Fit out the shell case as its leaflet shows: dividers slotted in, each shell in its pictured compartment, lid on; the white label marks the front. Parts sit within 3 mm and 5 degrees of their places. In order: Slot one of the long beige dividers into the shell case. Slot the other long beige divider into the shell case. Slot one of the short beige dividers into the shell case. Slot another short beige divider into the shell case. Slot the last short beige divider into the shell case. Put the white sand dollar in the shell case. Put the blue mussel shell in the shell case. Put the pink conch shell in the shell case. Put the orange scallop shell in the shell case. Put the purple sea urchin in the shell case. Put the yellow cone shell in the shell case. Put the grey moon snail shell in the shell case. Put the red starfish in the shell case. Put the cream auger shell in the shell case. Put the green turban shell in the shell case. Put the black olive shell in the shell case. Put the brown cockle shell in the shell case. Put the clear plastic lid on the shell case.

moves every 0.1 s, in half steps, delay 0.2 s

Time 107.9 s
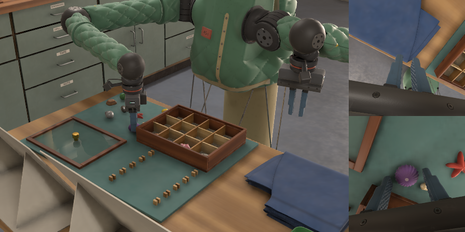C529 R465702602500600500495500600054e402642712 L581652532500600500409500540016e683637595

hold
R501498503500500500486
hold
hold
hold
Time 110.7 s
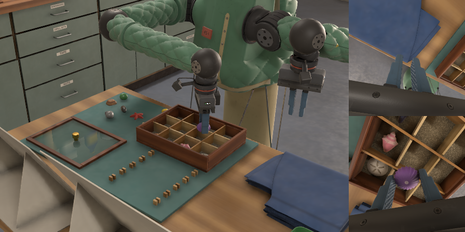C529 R526686568500600501492499600042e450632670 L581653532500600500409500540016e683636595

R516496493
hold
hold
hold
R503508504497500501500
R503520504
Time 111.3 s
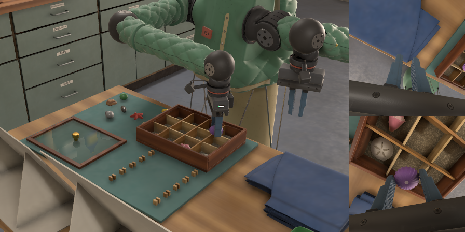C529 R531686566500600501491499600042e455632667 L581652532500600500409500540016e683636595

R502532505
R500540504500498500500
R500542504
R501538503
R501530503
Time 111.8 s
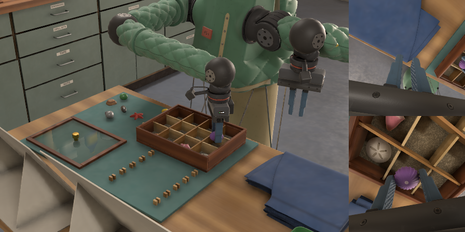C529 R532694566500600500490500600042e454637667 L581652532500600500409500540016e683636595

R501520503
R501512503
R501504503500500500503
hold
hold
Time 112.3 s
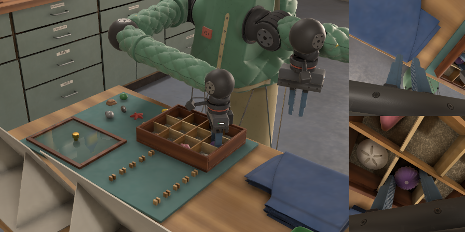C529 R532701566500600500490500599045e454640667 L581652532500600500409500540016e683636595

hold
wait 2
R498492503
R500484504500500500490
R501478503
R501474503
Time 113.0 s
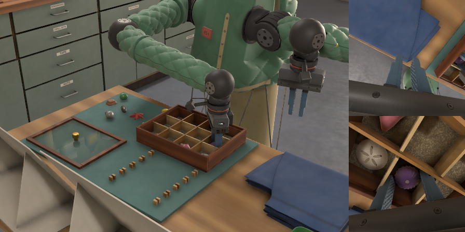C529 R532699566500600500490500599045e454639667 L581653532500600500409500540016e683636595

R501470503
R500464504498502499500
R495452509498504499500
R490442517500510500500
R479452538500522500500
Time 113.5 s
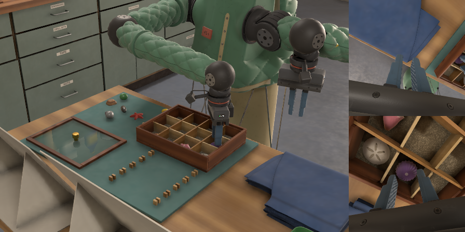C529 R531691567500600499491501600035e453635667 L581653532500600500409500540016e683636595

R464472560500536500500
R447488583500548500500
R439494601500560500500
R434498610500566500500
R434498610500566500500
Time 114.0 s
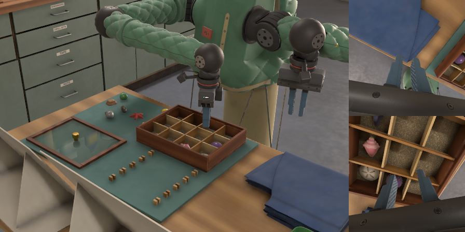C529 R521685584500600499527501596035e436630679 L581653532500600500409500540016e683636595

R432498613501568498500
R432498613501570498500
R434498610503568499500
R431498611503568499500
R439498601503560499500
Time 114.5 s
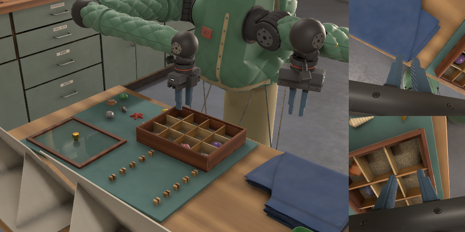C529 R503685612500600499578501563035e413627701 L581652532500600500409500540016e683636595

R450500585502550501500
R464500560502536501500e468494549
R477498537500524500500
R489496519
hold
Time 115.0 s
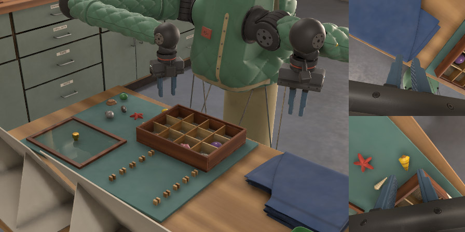C529 R491685631500600499596501526035e401625718 L581653532500600500409500540016e683637595

R501498503
hold
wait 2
R500510504
R500526504
R498544503
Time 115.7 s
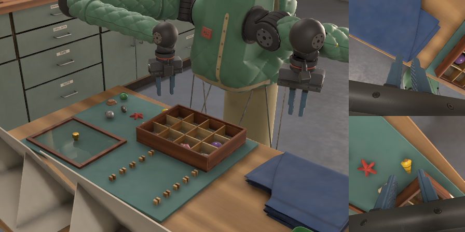C529 R491686631500600499596501526035e400625719 L581652532500600500409500540016e683637595

R498552503
R497556505503500499500
R497550505
R500540504
R500528504
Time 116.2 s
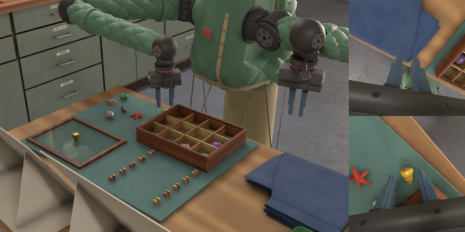C529 R491699632500600501596500526035e399633718 L581653532500600500409500540016e683637595

R501516503
R501506503
R501500503
R499498502500502500487
hold
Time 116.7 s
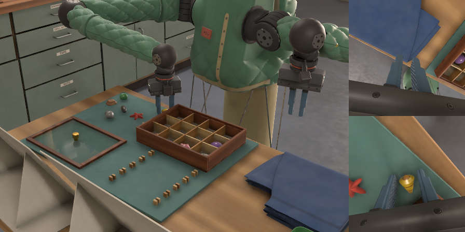C529 R491704632500600500596500526035e399636718 L581652532500600500409500540016e683637595

hold
R501498503499500502496
hold
hold
hold
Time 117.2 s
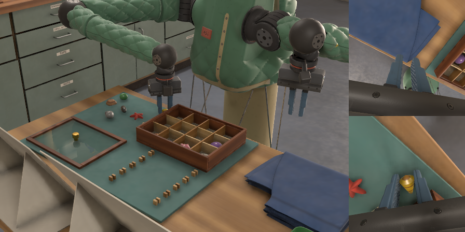C529 R491704632499600500597501526024e399635717 L581652532500600500409500540016e683637595

R501484503
R501466503
R501436503e505466498
R503414499499498497500e507456499
R509408484498494499500
R517424466500488500500
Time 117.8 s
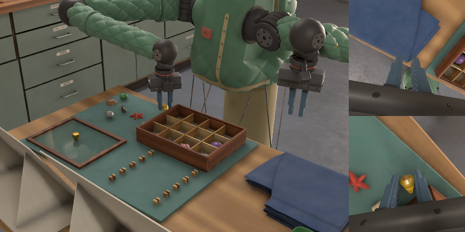C529 R491693632500600500597500526024e400628718 L581653532500600500409500540016e683637595

R532450435502478501500
R544474410500470500500
R551492396500464500500
R556496387498462499500
R558500384497460501500
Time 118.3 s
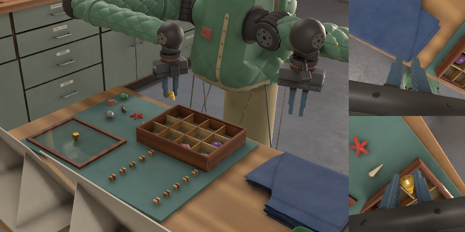C529 R498682616500600501590500543024e412624703 L581653532500600500409500540016e683637595

R556502387497462501500
R554512395497464501500
R545520411498470499500
R532520435498478499500
R520514461497486501500
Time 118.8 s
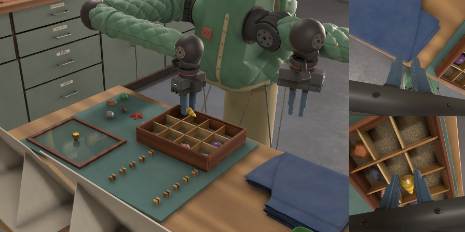C529 R513684587500600501571499571024e433629681 L581653532500600500409500540016e683636595

R506506485497492501500
R501502498
R501498503498500499500
hold
R501500503
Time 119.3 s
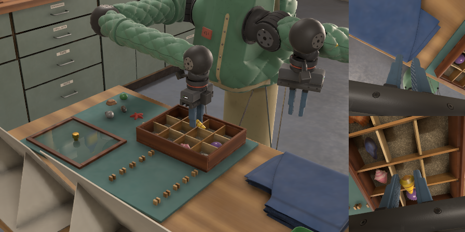C529 R516687579500600500564500577024e437630678 L581652532500600500409500540016e683636595

R501508503
R500518504
R500530504
R499540502
R500542500
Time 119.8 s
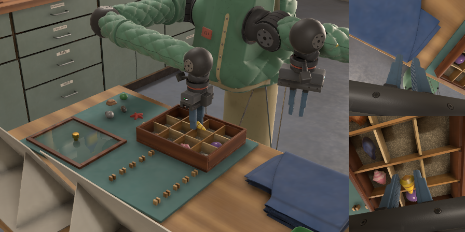C529 R517691579500600500564500577024e437633678 L581652532500600500409500540016e683636595

R501538503
R500530504
R501522503
R499510502
R501504503500500500510
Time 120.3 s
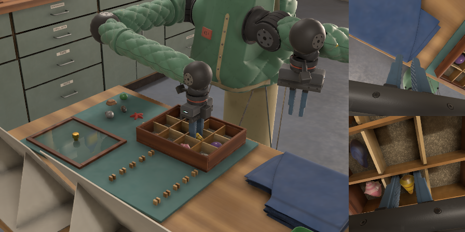C529 R516701579500600500564500577024e437638677 L581653532500600500409500540016e683636595

R501498503500500500503
hold
R501496503
hold
hold
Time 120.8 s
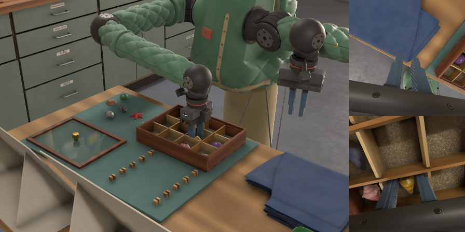C529 R517702579500600500564500577027e437638677 L581652532500600500409500540016e683636595

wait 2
R501484503
R501466503
R497436505
R491416509
R473412519500498500500
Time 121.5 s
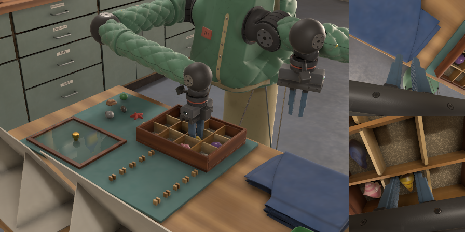C529 R517698579500600500564500577027e437635678 L581653532500600500409500540016e683636595

R450426532500496500518
R421452547500492500500
R402476560500490500500
R392492566500490500500
R385496571500490500500
